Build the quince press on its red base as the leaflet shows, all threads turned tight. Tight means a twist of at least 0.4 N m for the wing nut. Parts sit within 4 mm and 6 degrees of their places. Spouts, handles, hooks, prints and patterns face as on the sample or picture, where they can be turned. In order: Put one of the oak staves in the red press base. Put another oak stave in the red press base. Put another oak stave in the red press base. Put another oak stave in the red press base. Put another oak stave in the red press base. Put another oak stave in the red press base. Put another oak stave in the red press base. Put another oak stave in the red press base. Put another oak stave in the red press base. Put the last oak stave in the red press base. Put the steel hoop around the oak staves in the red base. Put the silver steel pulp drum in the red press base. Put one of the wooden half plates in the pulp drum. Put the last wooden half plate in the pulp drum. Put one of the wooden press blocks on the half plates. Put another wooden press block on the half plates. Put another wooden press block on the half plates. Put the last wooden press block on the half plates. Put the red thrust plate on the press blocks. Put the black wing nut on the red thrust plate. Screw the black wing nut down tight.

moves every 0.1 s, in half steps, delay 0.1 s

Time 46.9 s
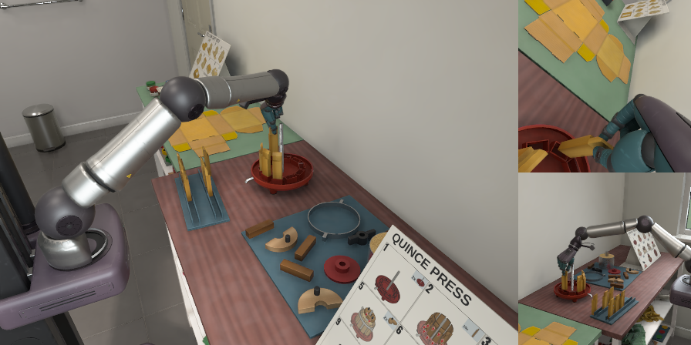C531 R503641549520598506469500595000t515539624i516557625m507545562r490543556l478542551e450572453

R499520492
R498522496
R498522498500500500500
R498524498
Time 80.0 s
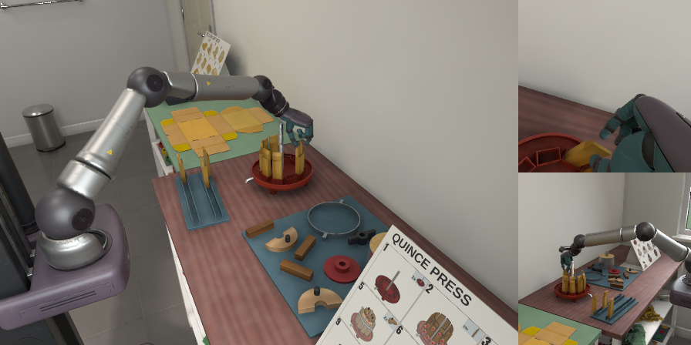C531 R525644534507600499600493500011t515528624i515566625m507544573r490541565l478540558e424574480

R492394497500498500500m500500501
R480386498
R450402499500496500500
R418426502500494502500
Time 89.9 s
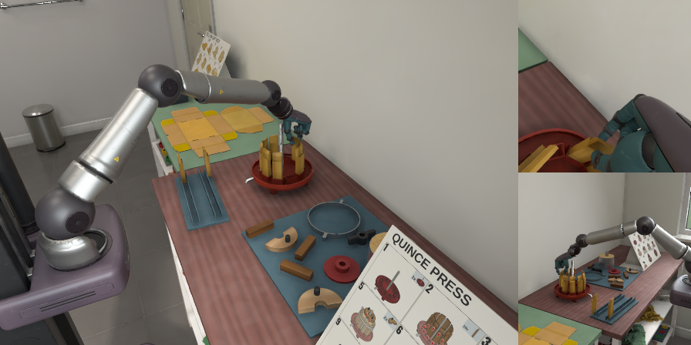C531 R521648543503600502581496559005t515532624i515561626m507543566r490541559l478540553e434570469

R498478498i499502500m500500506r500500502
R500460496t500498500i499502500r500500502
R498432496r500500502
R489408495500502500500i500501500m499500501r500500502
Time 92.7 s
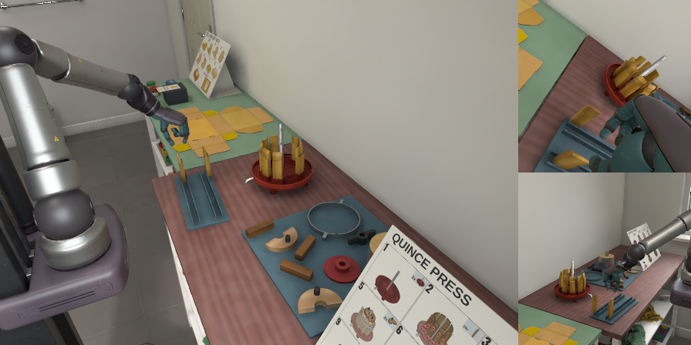C531 R423639534501600500597499526013t515527624i515567626m506544574r490540566l479539559e365543453

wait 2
R500498498
hold
R500508498t500502500i500497500
R500524500t501506499i501492498m500500499r500500499l500501499
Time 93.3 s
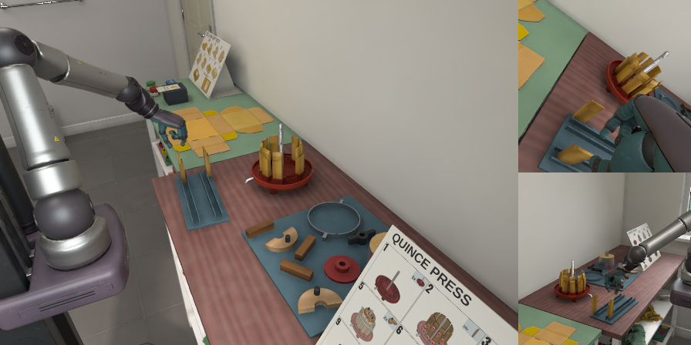C531 R422641533500600500597500525013t515527624i515567626m506544574r490540566l479539559e365543454

R500542500t500502500i500497499m500500501r500501500l500501500
R500552500t501506498i501494498m500500499r500500499l500500499
R500554498t499500500i500501500m500500501r500500501l500500501
R500548498t500505499i500496499m500500499r500500499l500500499
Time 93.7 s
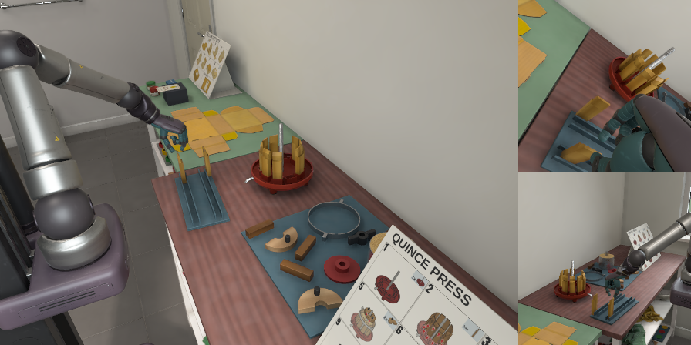C531 R422646534500600500597500525007t515531624i516562624m506544574r490540565l479539559e364545458

R500536498t501508498i501492498m500500497r500500497l501500497
Rt501510497i501490497l501500497
Rt500495502i499506502m500500502r500500502l500500502
Rt499499501i499503501m500500503r500500502l500500502
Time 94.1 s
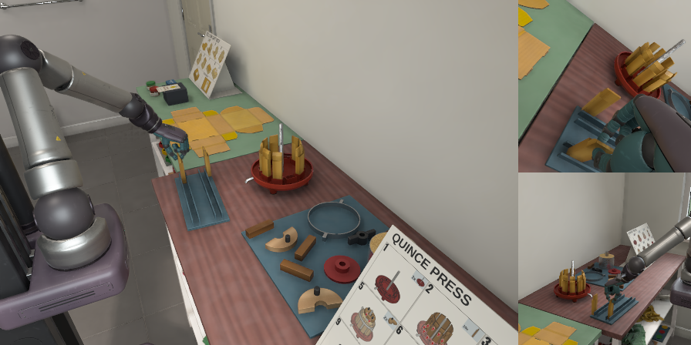C531 R422653534500600500597500525000t516537622i517556623m506544571r490540563l479539557e362548462

Rt500505499i500497499m500500499r500501499l500501500
Rt501512496i502489496r500500497l501500497
Rt500501501i500501501m500500501r500500502l500500501
Rt500499501r500500503
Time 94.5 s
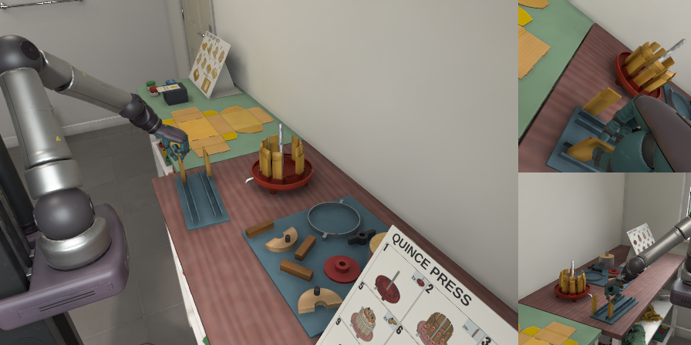C531 R421654534500600500597500525000t515537623i516557623m506544571r490541563l479540557e362548462

Rt500504499i500497499m500499500r499500500l500500501
Rt501512496i501489496m500500497r500500497l500500497
R500490498i502489496l501500497
R500474498m500500497r500500497
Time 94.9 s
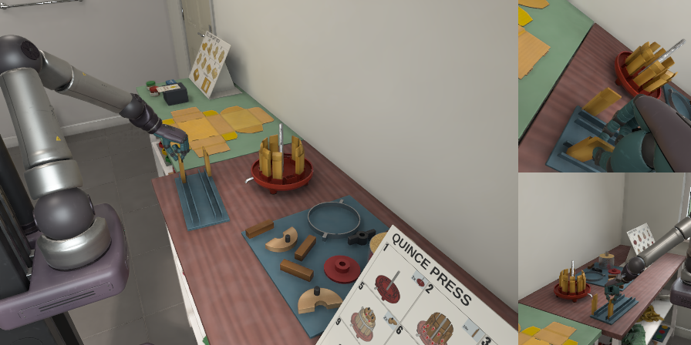C531 R421654534500600500597500525000t515538623i516557624m506543572r490540564l479539558e362548462

R500446498m500500497r500500497l501501498
R502418498m500500497l500500498
R510394499500498500500m500500497r500500497l500500498
R520380502500494500500m500500497l500500498
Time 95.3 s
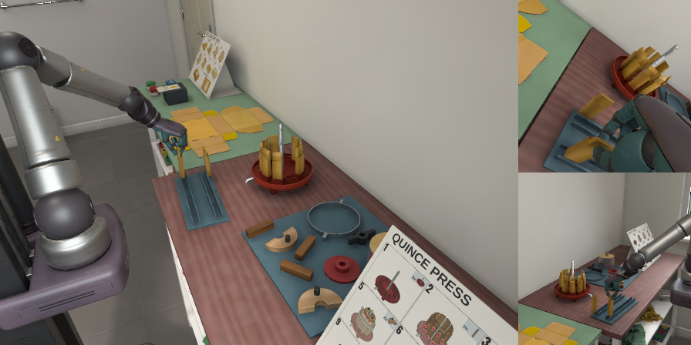C531 R422646534500600500597500525000t515539623i517557624m506544568r490540560l479540555e364545457

R543386506500488500500
R571402509500478498500m500500497r500501498l500501498
R596426515500470498500
R614448517500464498500
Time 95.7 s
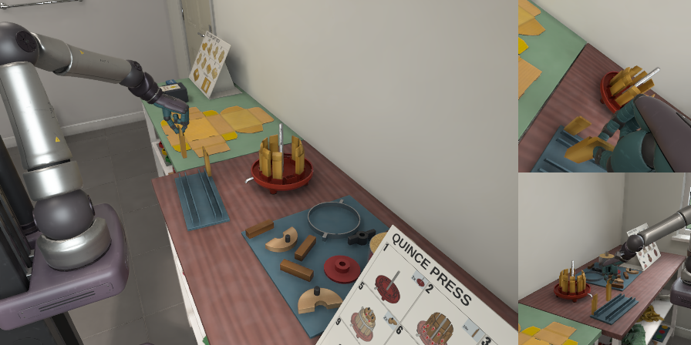C531 R428627535500600500595500531000t515539623i517557624m506544565r490540558l479540552e371539449

R622462519502462500500m500501499r499501499l500501499
R626468520502460500500
R628468520502460500500
R628468520502460498500i501491497r500502499
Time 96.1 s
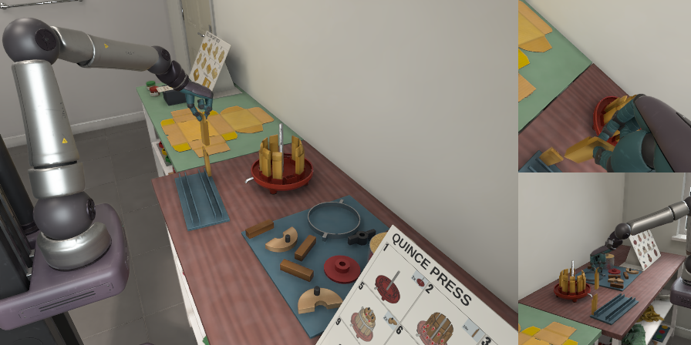C531 R448619539500600500586500551000t515539623i517557624m506545563r490541556l478541551e382538450

R628468518502460498500
R626470518502458498500
R626470518502458500500
R626470518502460500500
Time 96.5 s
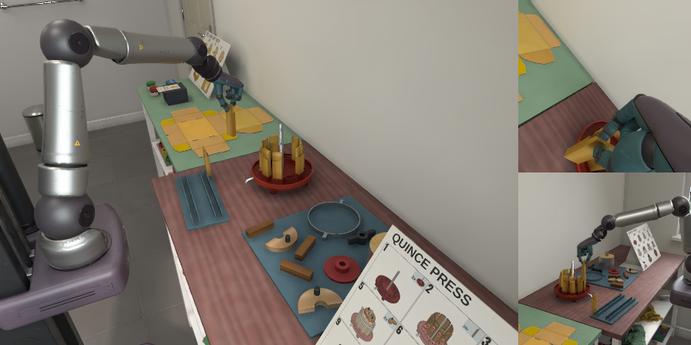C531 R470614543501600500571500570000t515539623i516557624m506545563r490543556l478542551e398541454

R628468518502460500500
R626468518504460498500
R624480516504460498500
R618498517504462500500
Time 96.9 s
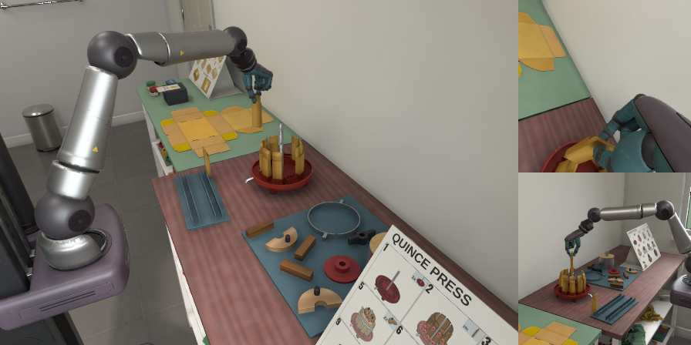C531 R492609547501600500552499585000t515539623i516557624m506545563r490543556l478542551e419549457

R602528513502468500500
R573564507502476500500
R543588504502486500500
R520600500
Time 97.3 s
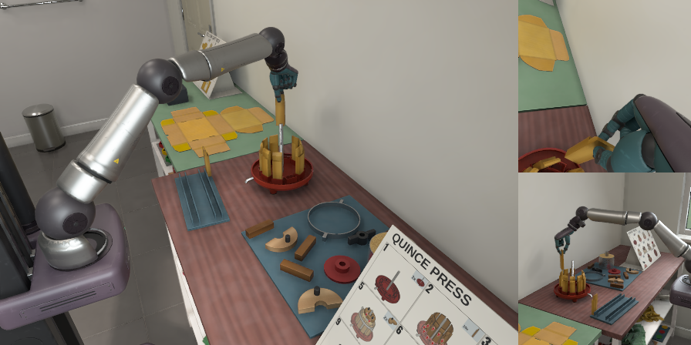C531 R510613550500600501534499594000t515539623i516557624m506545563r490543556l478542551e438566462

R508598499
R504592498
R500578498
R498564498
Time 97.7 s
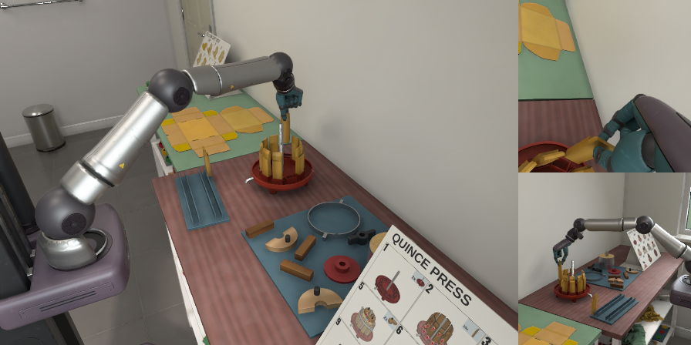C531 R513630550500600502532498595000t515539623i516557624m506545563r490543556l478542551e442571463

R498542496500498498500
R498522496
hold
hold
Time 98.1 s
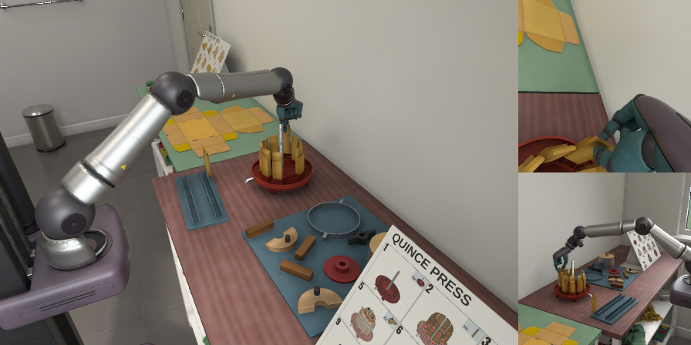C531 R513639550501600502531498595000t515539623i516557624m506545563r490543556l478542551e443573463

hold
R497504492504502500500
R497512488506504497500e493488495
R497518488506504497500
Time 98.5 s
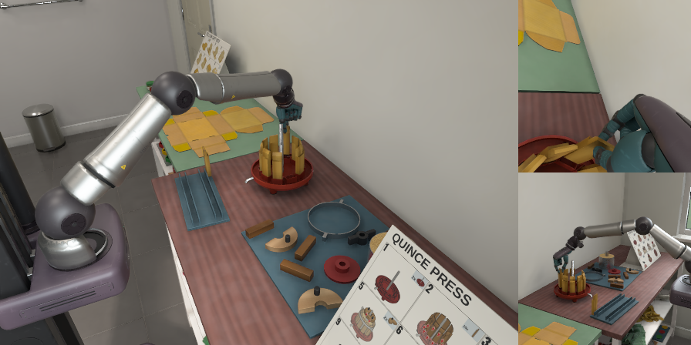C531 R513640550501600503531497595000t515539623i516557624m506545563r490543556l478542551e443572462

R497520490t502510497i501490497
R497522494
R500524496
R500524496
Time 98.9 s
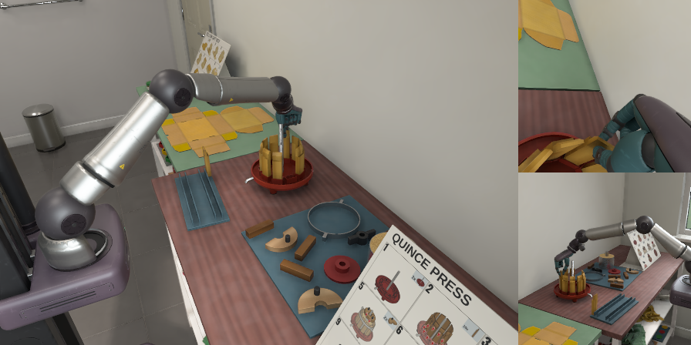C531 R513644549502600504533495594000t516539623i516557625m506545563r490543556l478542551e442571462

R500524496t502511496i502489496
hold
R498506498
hold
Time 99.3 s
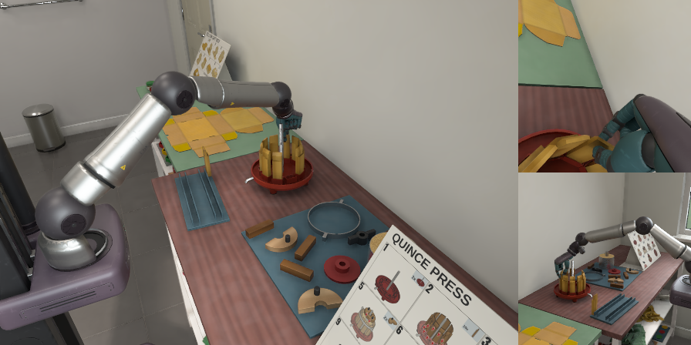C531 R513648549502600505533495594000t516539623i516557624m506545563r490543556l478542551e443572462

hold
Rt501505498i501494498
Rt500499500i500500501
Rt500498500i500502500
R500498496t500496500i499504500
R500486496t500492500i499506499m500500502r500499502l500499501
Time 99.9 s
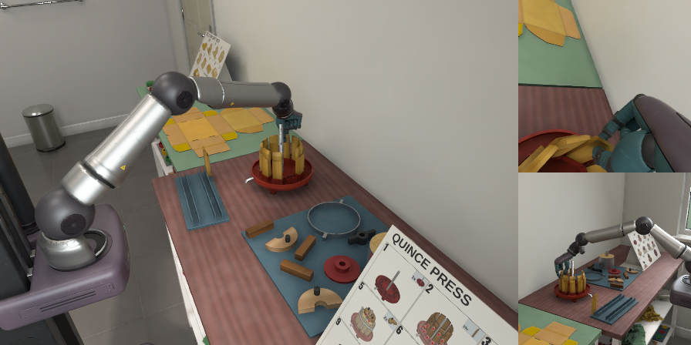C531 R513648549502600504533495594000t516538623i516559625m506545563r490543556l478542551e443572462

R500468496t500492501i499507500m500497504r500496503l501497503
R488448497502506500500t499493501m500500505r500499505l501498505
R469430495502518504500m500500504r500499504
R437432494501530508500m500502505r500501505l500500502
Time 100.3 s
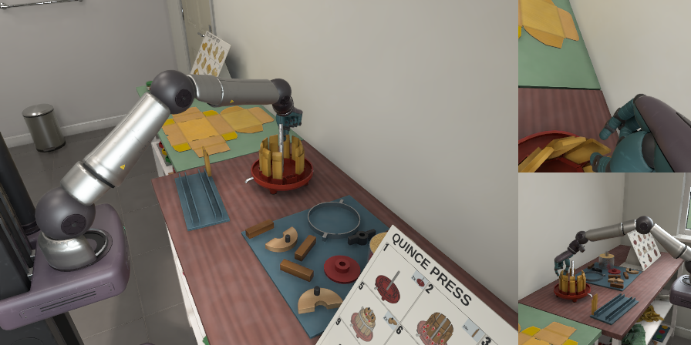C531 R513644549502600505534495594010t515529624i515566625m506543566r490540559l479539554e442570461

R407446491501542510500t500499500m500500506l500501503
R382468487503546510500t500499500r500500503
R372482484505548510500m500499503r500500502
R370490484505548510500l500500501
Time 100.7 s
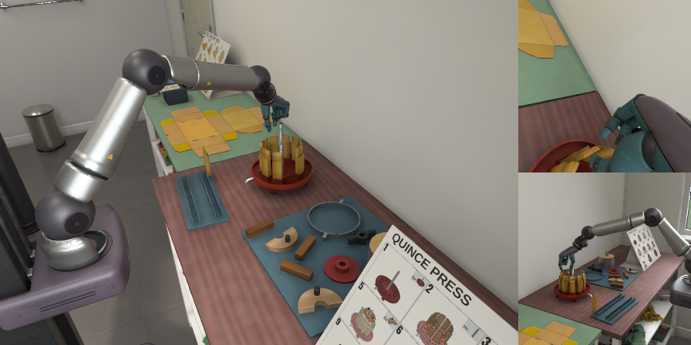C531 R499635548498600506553496585012t515527624i515567625m507544573r490541564l478540558e428557461

R370496484505546510500r500499501
R370498486505546510500r500499501l500499501
R372500484505544508500
R376502486505544508500e362484511
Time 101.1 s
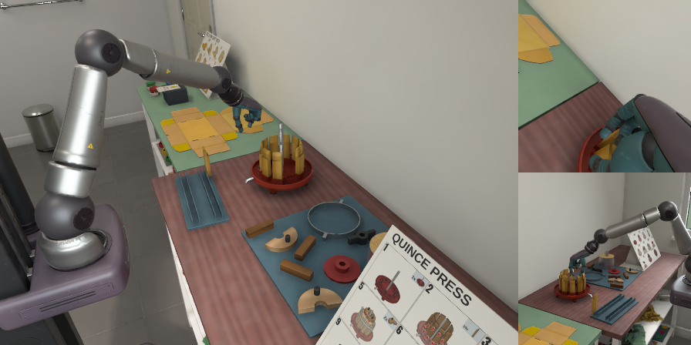C531 R476634546495599510574497567013t515527624i515567625m507543574r490540566l478540559e405547461

R380506485505542508500l501500501e364496511
R386510487507542507500
R392518488507542505500
R411524490507538505500
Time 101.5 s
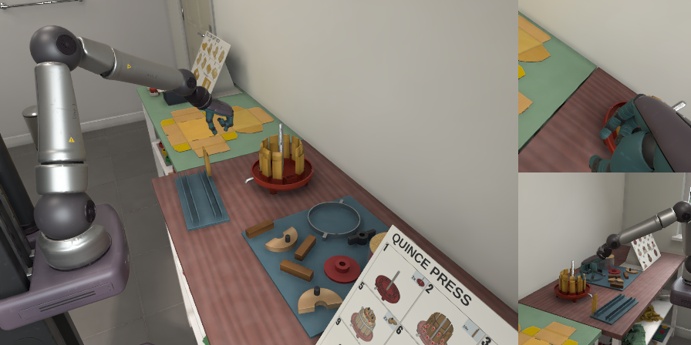C531 R456635544493599515589499546013t515527624i515567625m507543574r490540566l479539560e382545462

R437528494504530504500
R465524495504520502500
R484516496
hold
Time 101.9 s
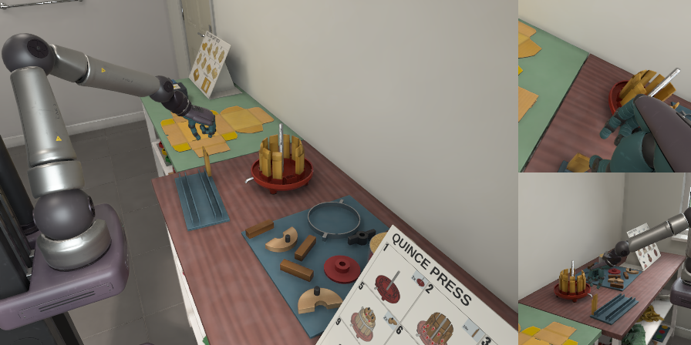C531 R443640543495598520596500528013t515527624i515567625m507543574r490540566l479539560e367549464

R498500498
hold
hold
R498516498t500504500i500497500
R498534498
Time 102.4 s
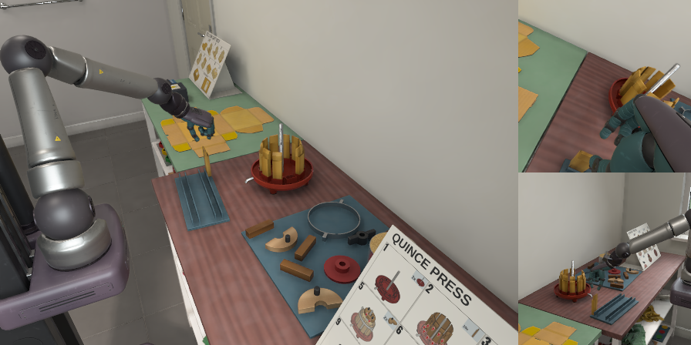C531 R443641543495598520597500526012t515527624i515566625m507543574r490540566l479539560e366549465

R498552498
R500556498
R500552496t501506499i501495499m500500499r500500499l500500498
R500542498t500501500i500499500m499500500r499500500l500500499
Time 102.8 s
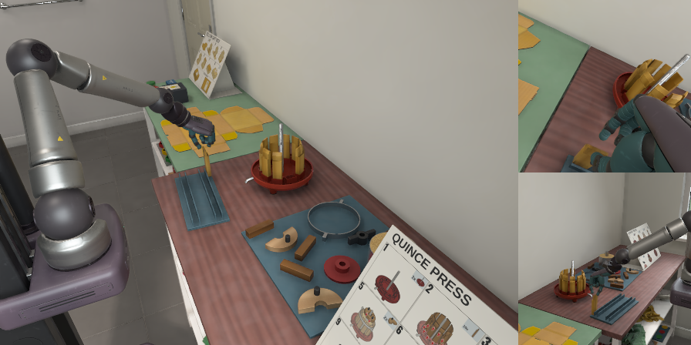C531 R443649543495598520597500526007t515531624i515564625m507543574r490540566l479539560e366552468

R500526498t500505499i500496499m500500499r500500499l500500499
R500512498t500502501i500499501m500500501r500500501l500500501
hold
Rt500502501i500499501
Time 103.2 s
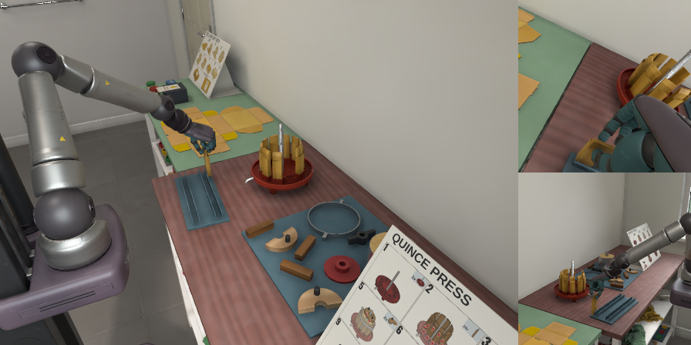C531 R443654543495598520597500526001t515535624i516561625m506543574r490540566l479539559e367554471

Rt500505500i500496500
Rt500506500i500495500
Rt499506500i500495500
Rt500504498i501496498r500500499
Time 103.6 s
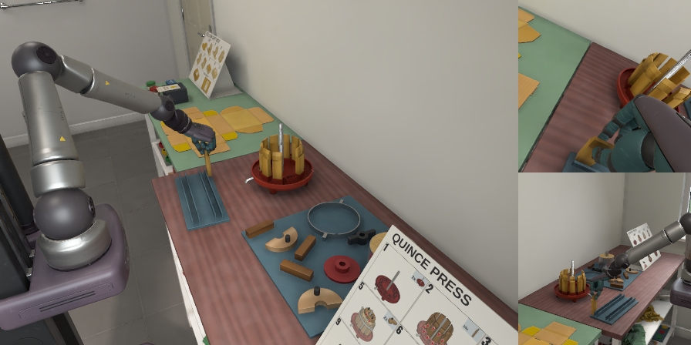C531 R443654543495598520597500526000t515538625i516558626m506543574r490540566l479539560e367554471

Rt501510496i502491496m500500497r500500497l500500498
Rt502515494i503486494l501500497
Rm500500497r500500497
R500496496m500500497r500500497l501501497
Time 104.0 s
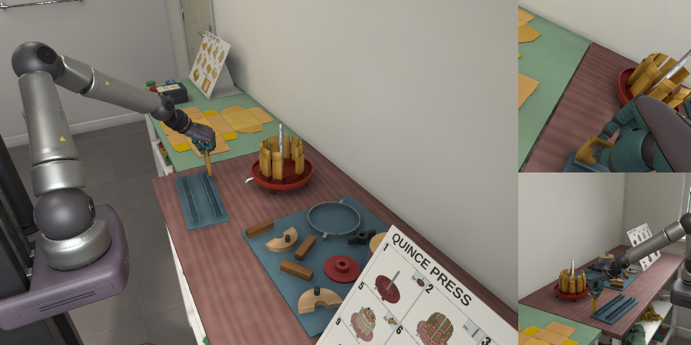C531 R443654543495598520597500526000t515540624i517558625m506543572r490540564l479539557e367554471

R500480498m500500497r500500497
R500458498i501486495m500500497r500500497l500500498
R500426498m500500497r500500497l500500498
R504398496500504500500
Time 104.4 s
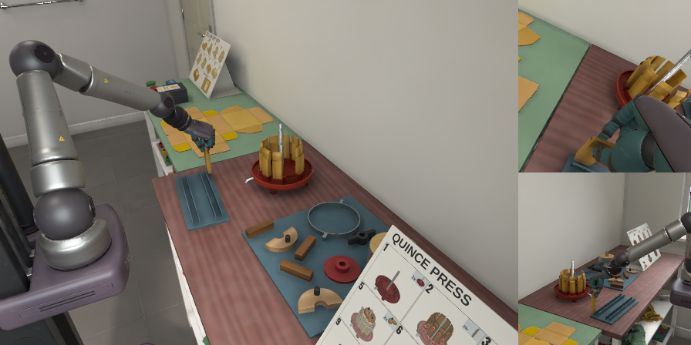C531 R443650543495598520597500526000t515540624i516558625m507543568r490540560l479540555e367553470

R515380491500510500500m500500497r500501497l500501498
R533376485500520500500
R560392476500536500500m500500497l500501498
R585412468500554500500
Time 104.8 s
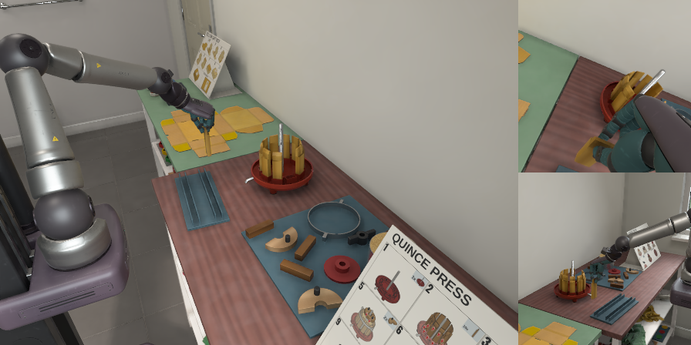C531 R446630541496598521598500519000t515540624i516557625m507543565r490541557l478541552e366548462

R605436460500566500500m500501498r499501499l500501499
R614452455500572500500
R620460453500576498500
R622462452498578498500r500502499
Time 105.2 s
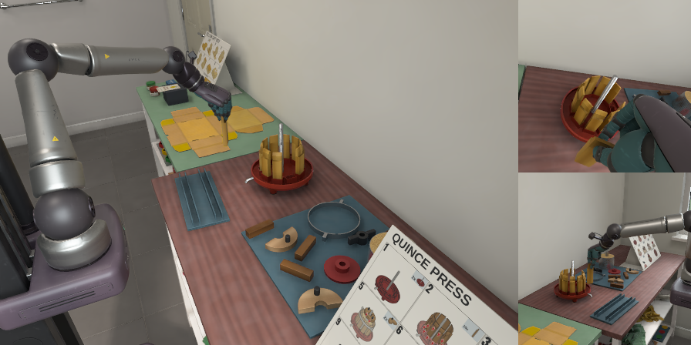C531 R464619535504598521598500480000t515540624i516557625m507544563r490541556l478542551e367552469

R622464454498578498500
R622464454500576498500
R622464454500576498500
R622464454500576500500
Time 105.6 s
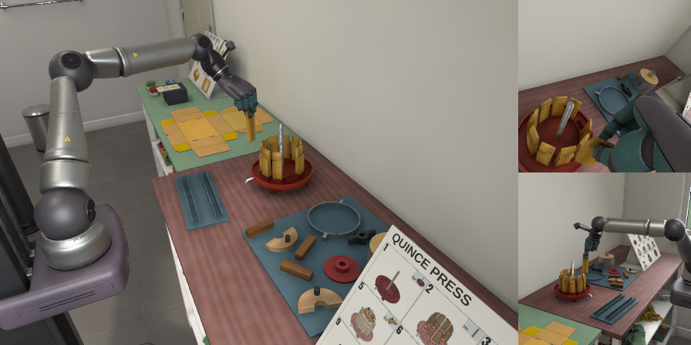C531 R486613528514598516579499439000t515540624i516557625m507545563r490543556l478542551e380562482

R614474457500572500500
R607484460500566500500
R587516466500554500500
R568556472500542500500
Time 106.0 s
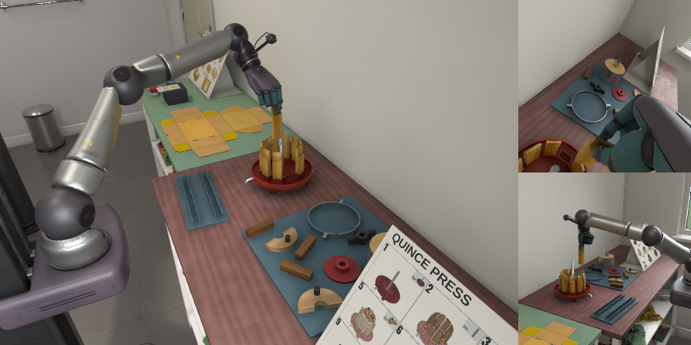C531 R506609521519598508546498411000t515540624i516557625m507545563r490543556l478542551e407575488

R542592480500528500500
R523606488500516500500
R509604493
R502596496
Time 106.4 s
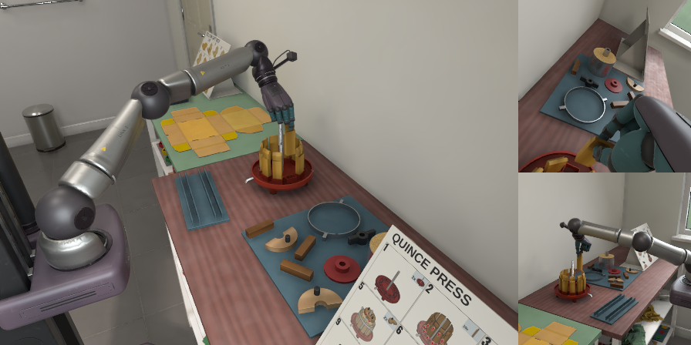C531 R514624517520598504531498405000t515540624i516557625m507545563r490543556l478542551e421585488

R500580496e484534522
R498564496e490530519
R500542496
hold
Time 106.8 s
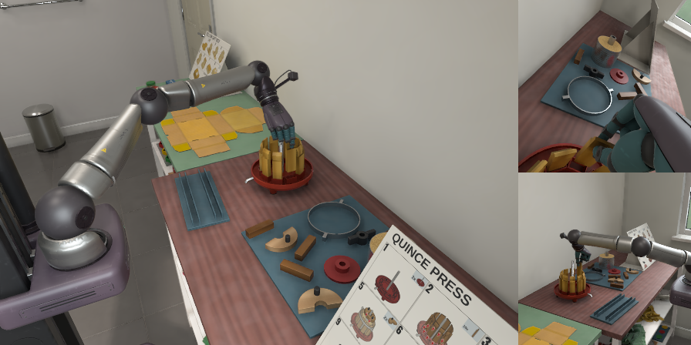C531 R514638517520598504531498405000t515540624i516557625m507545563r490543556l478542551e419591492

R498506498
hold
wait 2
R498502500490502499500
R498508502482502500500
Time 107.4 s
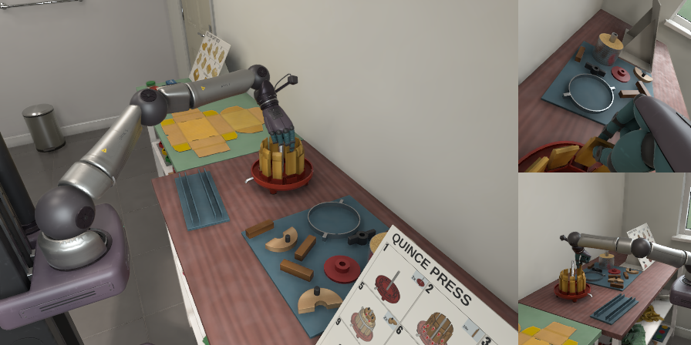C531 R514640517520598504531498405000t515540624i516557625m507545563r490543556l478542551e418592492

R498516502482502502500t503514495m500501500
R498520500486502501500
R498522498
R498524498
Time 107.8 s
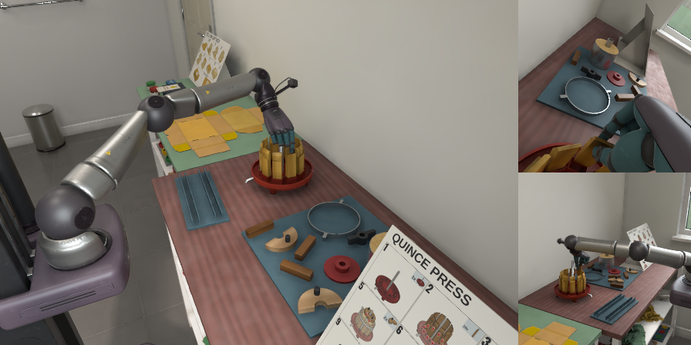C531 R514643518520598495530489405000t516540624i516557625m507545563r490543556l478542551e422597492

R498526496
R500532496
R500534498t501514494
hold
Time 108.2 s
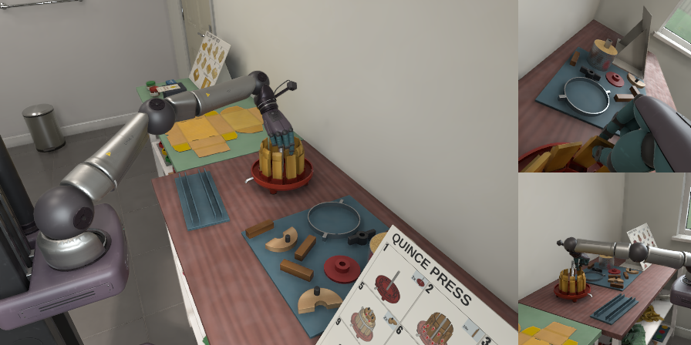C531 R514644518521598493529487405000t516539625i516557625m507545563r490543556l478542551e422599493

hold
hold
R500524498
R500514498
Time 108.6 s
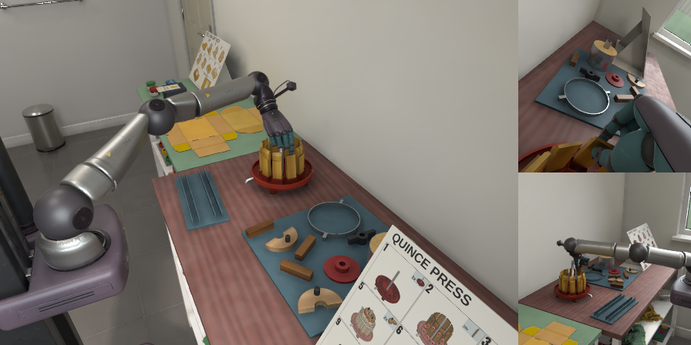C531 R514644518521597493529487405000t516538624i516556624m507545563r490543556l478542551e423599493

R500502498502500502500
R500490496
R500482496500500498500
R498474496
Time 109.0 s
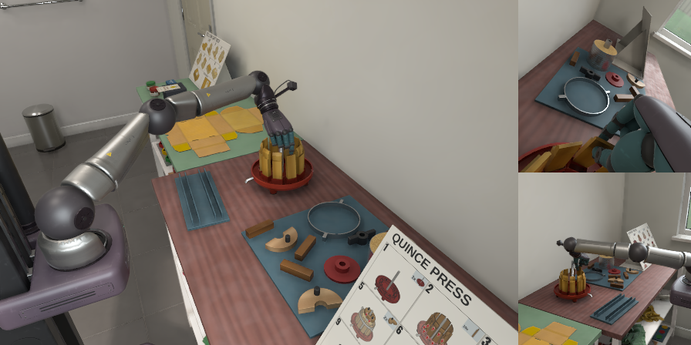C531 R514643518521598493529487405000t516539624i516556625m507545563r490543556l478542551e422599493

hold
hold
R498494496
hold
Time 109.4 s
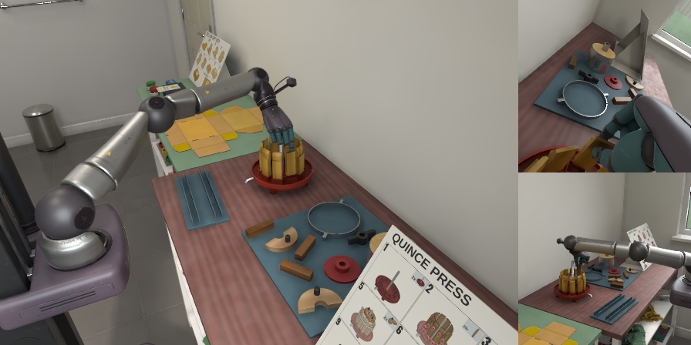C531 R514641518521597493529486405000t515539624i516557625m507545563r490543556l478542551e422598492

hold
hold
R500506498506500501500
R500514498510498503500
R500520498510498503500
